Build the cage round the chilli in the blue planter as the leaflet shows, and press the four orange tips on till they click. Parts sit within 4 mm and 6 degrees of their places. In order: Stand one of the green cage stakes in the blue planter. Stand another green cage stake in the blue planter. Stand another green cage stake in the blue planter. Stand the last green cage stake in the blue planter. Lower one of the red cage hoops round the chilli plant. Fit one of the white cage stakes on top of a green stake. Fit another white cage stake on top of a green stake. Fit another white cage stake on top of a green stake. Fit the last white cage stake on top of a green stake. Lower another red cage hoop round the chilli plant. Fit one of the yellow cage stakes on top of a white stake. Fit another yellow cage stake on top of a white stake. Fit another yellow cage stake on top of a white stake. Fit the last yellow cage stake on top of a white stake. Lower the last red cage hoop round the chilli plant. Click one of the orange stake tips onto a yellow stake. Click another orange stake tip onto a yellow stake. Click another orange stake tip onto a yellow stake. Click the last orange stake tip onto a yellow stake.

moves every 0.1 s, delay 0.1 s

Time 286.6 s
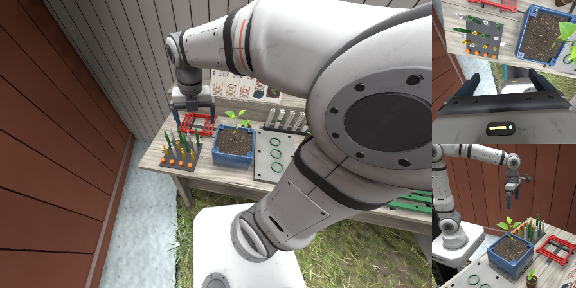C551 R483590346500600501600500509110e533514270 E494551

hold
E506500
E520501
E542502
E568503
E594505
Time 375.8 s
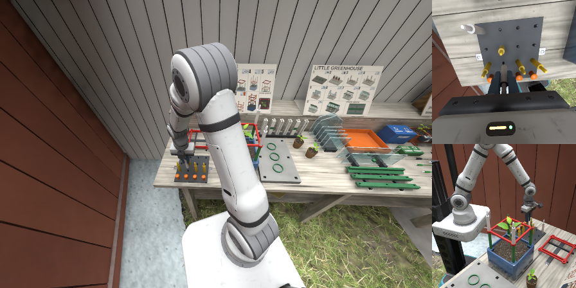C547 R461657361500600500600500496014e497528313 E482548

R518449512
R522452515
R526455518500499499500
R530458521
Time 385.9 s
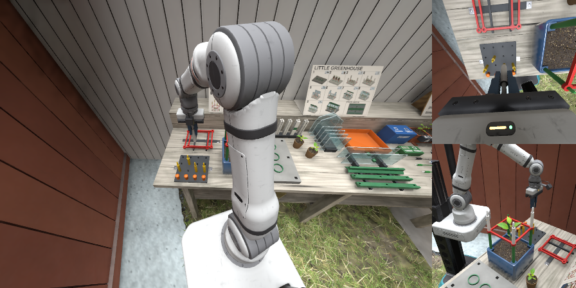C548 R476620375500600500600500497014e513520301 E482548

R542467484
R543467484
R545469484
R545472484499499499500
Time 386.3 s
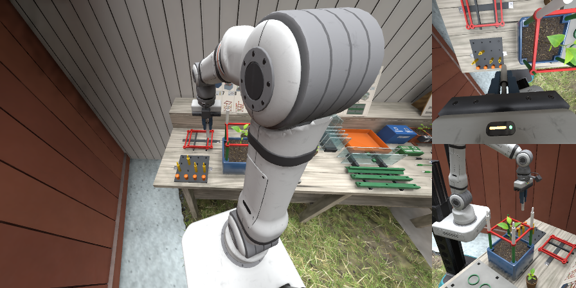C547 R494605368500600501600500497014e522516285 E482548

R541480485
R536489487
R524501491
R513509495
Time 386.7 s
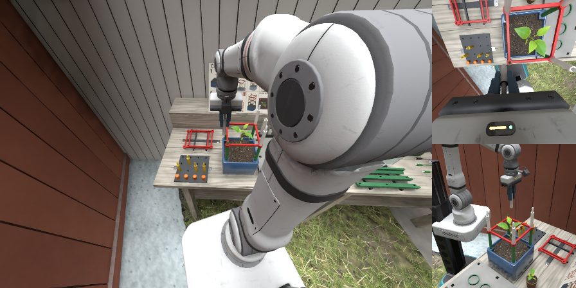C547 R511597362500600500600500498014e526515274 E482548

R505508499
hold
R500500500
hold
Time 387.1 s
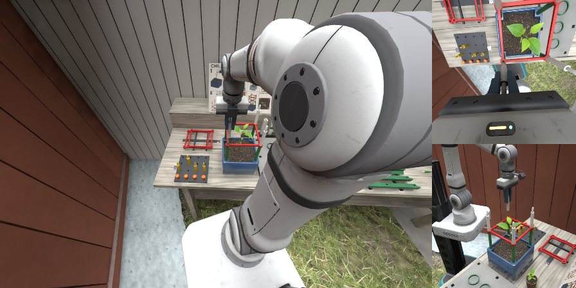C547 R515599361501600500600499498014e526515273 E482548

R500501500
R500507500
R499513500
R499517500
R499517500
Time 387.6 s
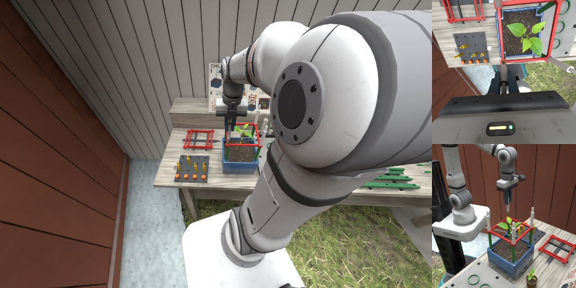C547 R515602361501600500600499498014e526515273 E482548

R500515500
R500512499
R500510500
R500509500
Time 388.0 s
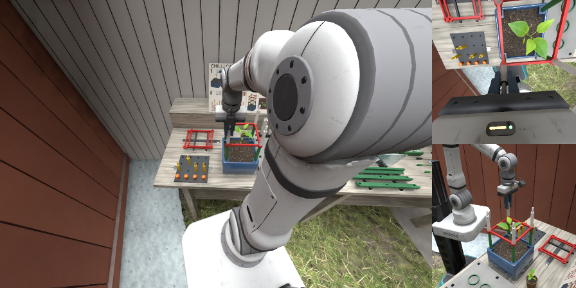C547 R515609361501600500600499498014e525515276 E482548

hold
hold
hold
R500501500
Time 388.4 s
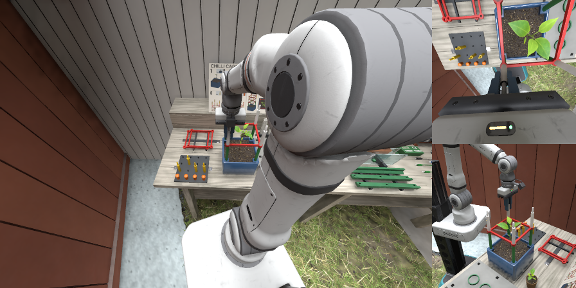C547 R514611361500600500600499498014e525515277 E482548

hold
R500500500
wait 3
R500500500500500500517
hold
hold
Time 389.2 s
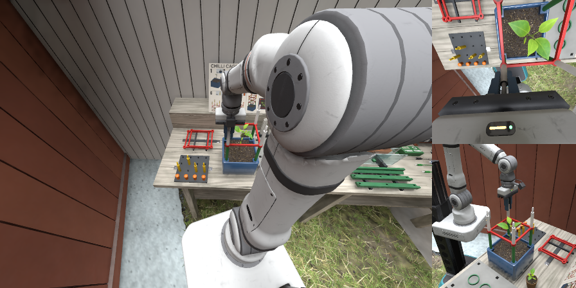C547 R514611361501600500600499498014e525515277 E482548

hold
hold
hold
R500499500
R500493500
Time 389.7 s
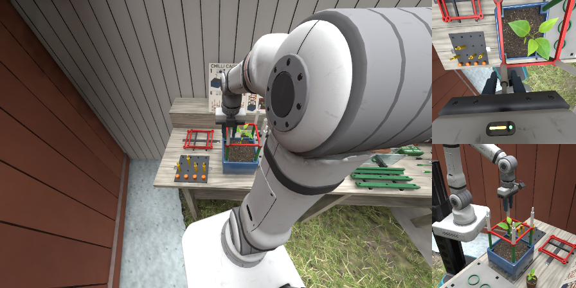C547 R514611361501600500600499498031e525515277 E482548

R500484500
R500473500
R500465500
R499460503
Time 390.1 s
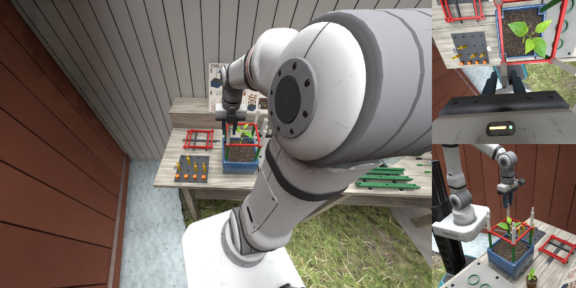C547 R514604361501600500600499498031e526515274 E482548

R497458508500500500486
R491464521
R486474535
R481488546
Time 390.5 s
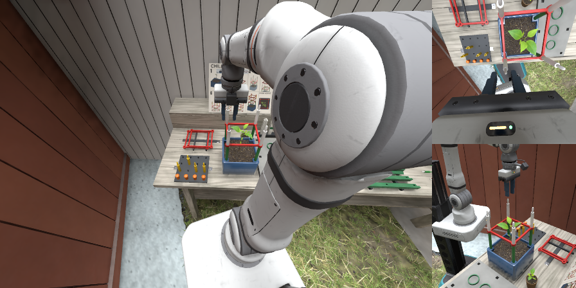C547 R513587365500600500600500498030e526515274 E482548

R479499551
R479509552
R479516551
R481526546501501501500
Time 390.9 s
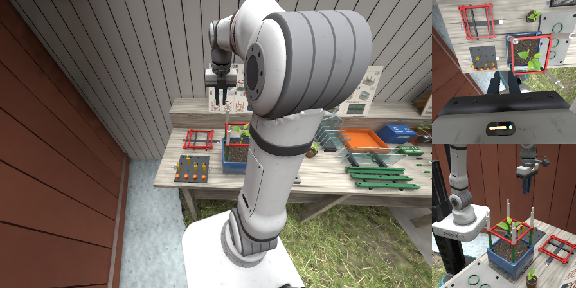C547 R505585385501600499600499498017e522517295 E482548

R484536540
R487545532
R489551525500500500500
R492555519
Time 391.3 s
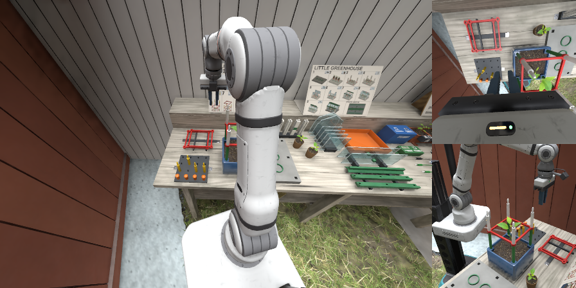C547 R498599402500600500600500497017e517523313 E482548

R494556515
R496556511
R496556508501501500500
R497557506
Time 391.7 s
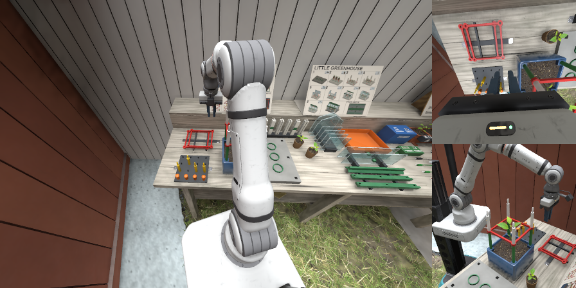C547 R495625409500600499600500497017e513532328 E482548

R498557505
R499556504
R499556502
R500553501
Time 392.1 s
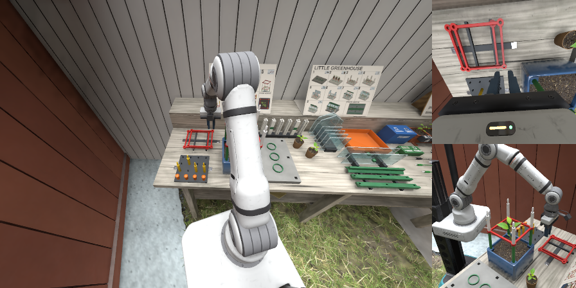C547 R494647411500600499600500496017e511538336 E482548

R500548501
R500536501
R500524500
R500512499
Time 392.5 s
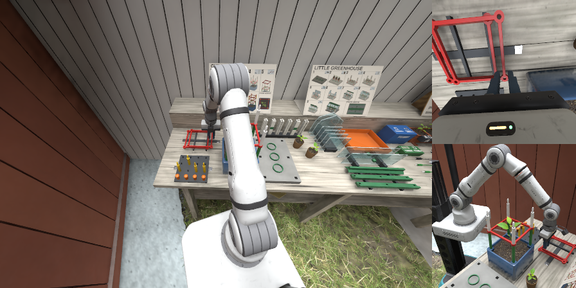C548 R494667412500600499600500496017e509547345 E482548

hold
hold
hold
hold
R500505500500501500500
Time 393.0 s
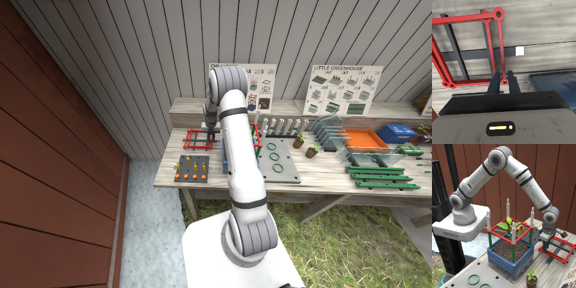C547 R494670412500600500600500496017e509548346 E482548

R500511500
R500515500
R500516501
R500515500
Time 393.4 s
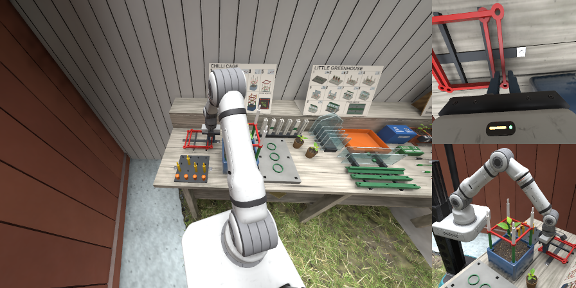C547 R494675412500600500600500496017e509550348 E482548

R500512500
R500506500
hold
hold
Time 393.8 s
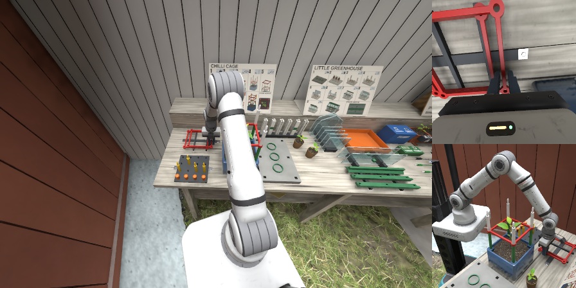C547 R494679412500600500600500496017e508553350 E482548

R500500499500500500483
hold
hold
hold
hold
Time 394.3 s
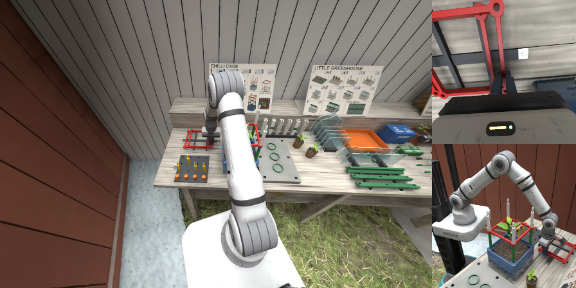C547 R494679412500600500600500496007e508553350 E482548

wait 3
R500491500
R500481500
R500467500
R500456500
